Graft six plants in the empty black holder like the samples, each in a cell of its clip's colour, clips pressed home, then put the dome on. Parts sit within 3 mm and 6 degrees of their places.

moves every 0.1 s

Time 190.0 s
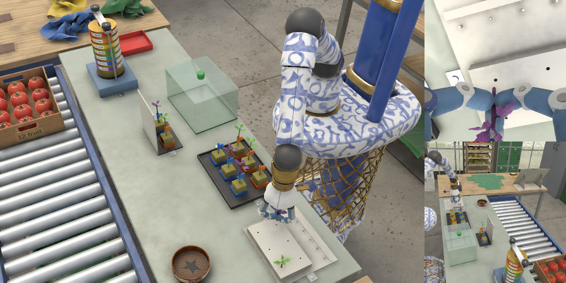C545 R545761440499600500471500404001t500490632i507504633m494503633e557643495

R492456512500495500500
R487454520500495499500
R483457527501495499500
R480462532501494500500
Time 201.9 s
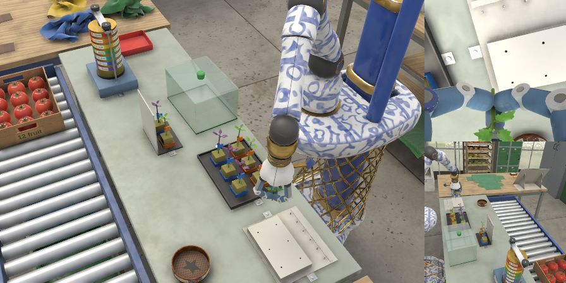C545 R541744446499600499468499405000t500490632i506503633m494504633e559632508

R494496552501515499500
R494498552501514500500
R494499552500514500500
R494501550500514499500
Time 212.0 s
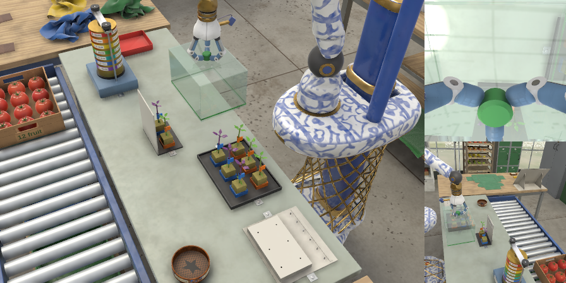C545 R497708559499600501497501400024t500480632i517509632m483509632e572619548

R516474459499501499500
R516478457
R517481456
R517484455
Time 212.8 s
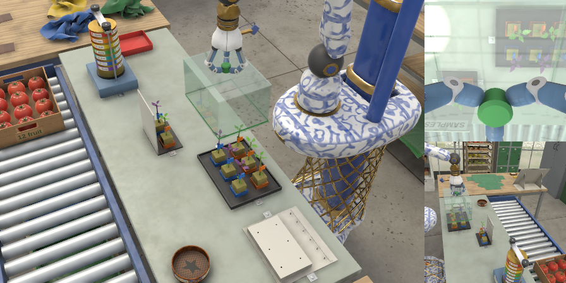C545 R511695521499600500495500400024t500480632i517509632m483509632e587617544

R518499452
R518502453
R518504454499501500500
R516509460
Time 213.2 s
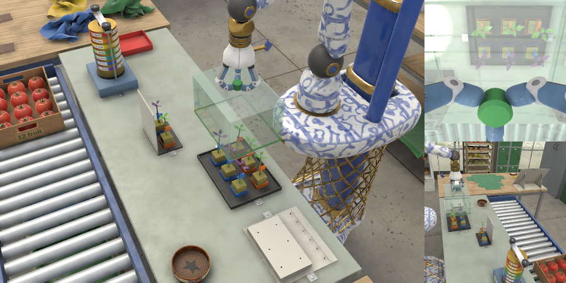C545 R519696501499600500494500400024t500480632i517509632m483509632e587617543

R513512468
R507509482
hold
hold
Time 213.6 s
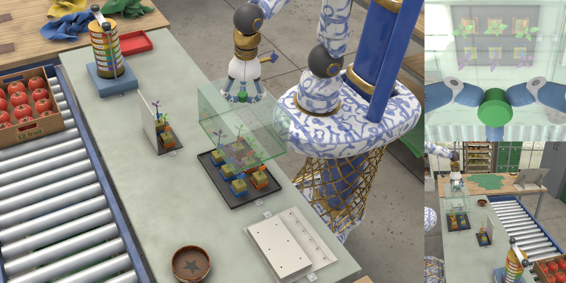C545 R521699495499600500494500400024t500480632i517509632m483509632e585618541

hold
R500510500500500501500
R500522500
R500532500i494497497m508497495
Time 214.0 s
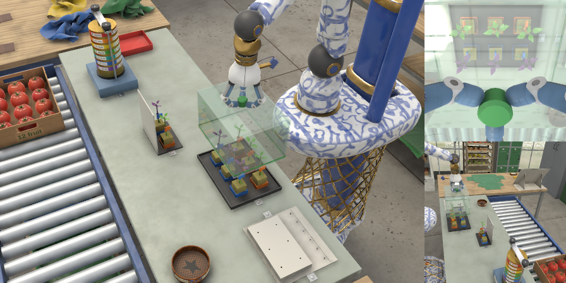C545 R521706495499600500494500400024t500480632i517509632m483509632e584618541

R499537500
R498539500500500499500
R498538500500500498500
R498534500500500497500
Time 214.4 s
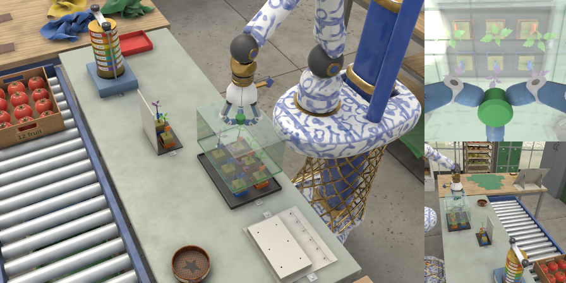C545 R521722495501600500494500400023t500480632i518509632m483510632e576619538

R499528500499500496500
R499522500499500497500
R499518500499500498500
R500513500
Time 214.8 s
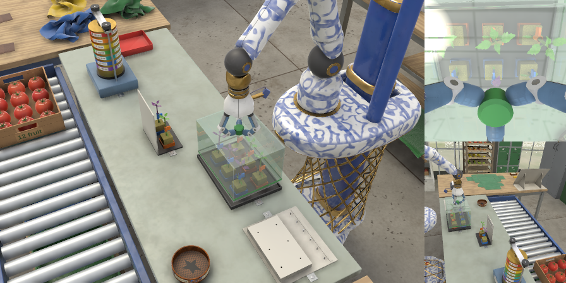C545 R520732495505600499494500400023t500480632i518509632m483510632e568621536

R500510500
R497505501i493498497m506497497
R494501502
R493499503
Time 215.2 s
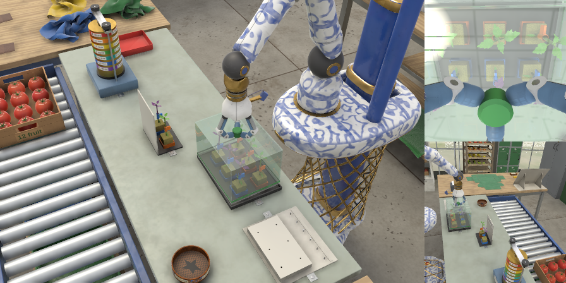C545 R519734495505600499494499400024t500480632i518509632m483510632e566622535

R494499503
R498501501501500502500
R503502499501500503500
R506503499501500503500
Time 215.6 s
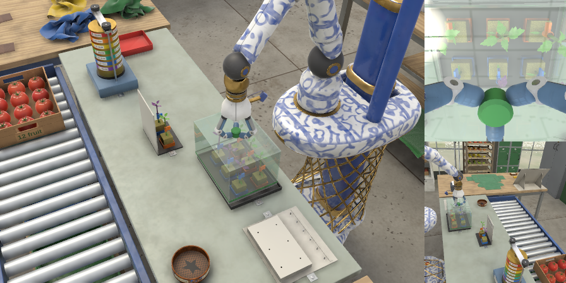C545 R518734495503600500494500400024t500480632i518510632m483510632e566622535

R506504500500500503500
R504505499500500504500
R505504499
R504504499
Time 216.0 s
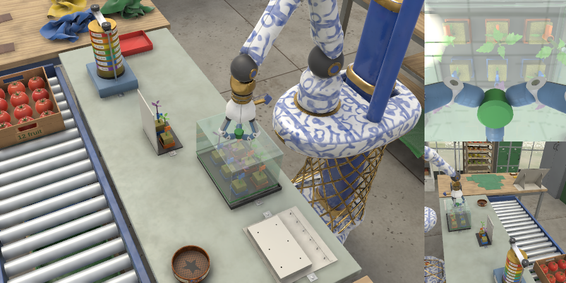C545 R520736495498600500494500400023t500480631i517509632m483509631e568621535

R503505499501500501500
R502506499
R502506500500500500500
hold
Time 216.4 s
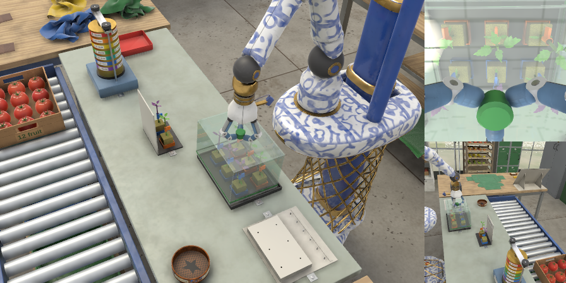C545 R521736495497600501494500400023t500480631i517509631m484509630e568621535

hold
R501502500500500500500
R502500500501500502500
R505500499501500503500
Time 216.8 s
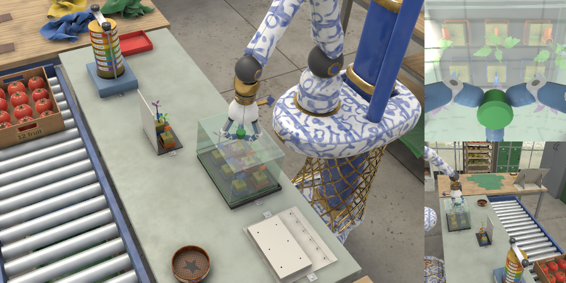C545 R522736495495600501494501400023t500480631i517509632m483509631e569621535

R507500499500500503500
R508500499500500502500
R508500498501500502500
hold
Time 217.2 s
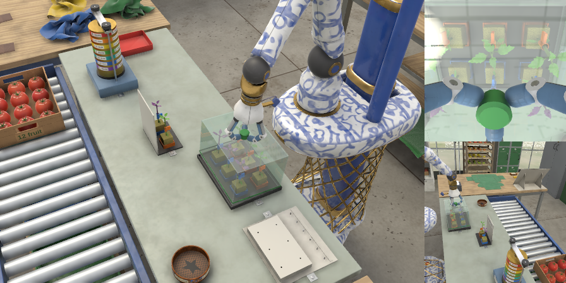C545 R524736494492600502493501400023t500480632i516509632m483509632e572620535

hold
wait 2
R500502500500500499500
R498504500499500498500
R497505500499500497500
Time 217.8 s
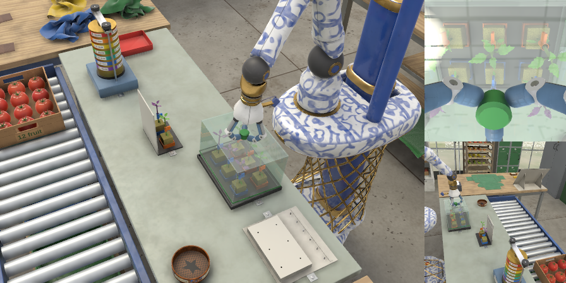C545 R524736494493600501493501400023t500480632i516509632m483509632e572620535

R497505501500500497500
R497504501500500497500
R497504500500500497500
R497503500
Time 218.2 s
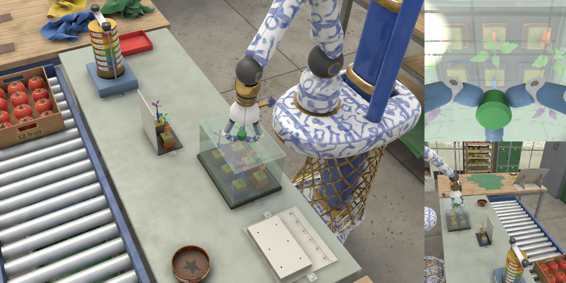C545 R522738495497600501493501400023t500480632i516509632m482509632e568621534

R498502500t500504498i496497498
hold
hold
R500499501t500503499i496498498m505498498
R500497501t500501499i499499499m502499499
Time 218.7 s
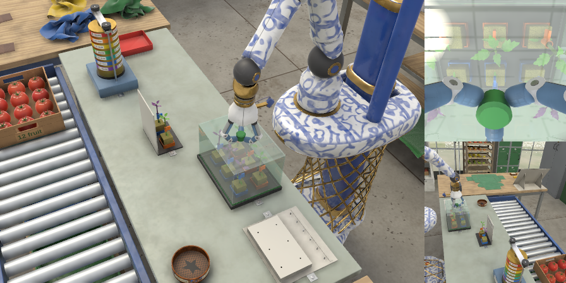C545 R522738495498600501493501400023t500480632i517509632m483509632e568621534

R500497500t500499500i500500499m499500500
R500497500t500499500i501500500
Rt500498500i501501500m498501500
R500499500t500498500i502501500m498501500
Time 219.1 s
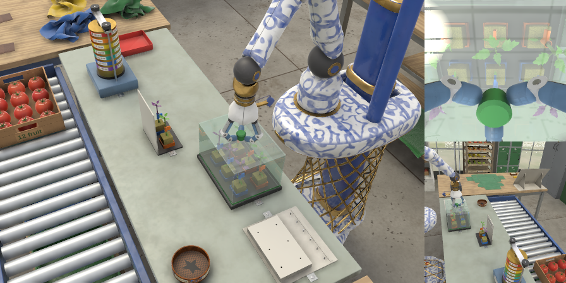C545 R522737495498600501493501400027t500478632i518510632m481510632e568621534

Rt500494500i505503500m495503500
Rt500492500i508505500m492506499
Rm494505500
hold
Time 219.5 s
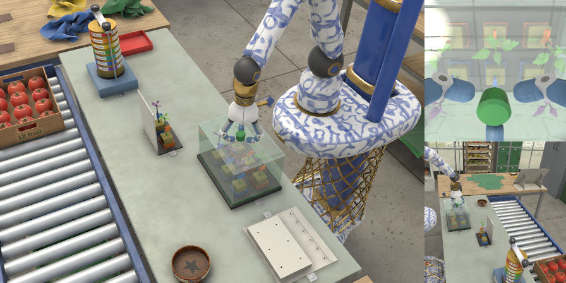C545 R522737495498600501493501400043t500470632i525514632m474515632e568621534

hold
hold
hold
R500481500
R502463501
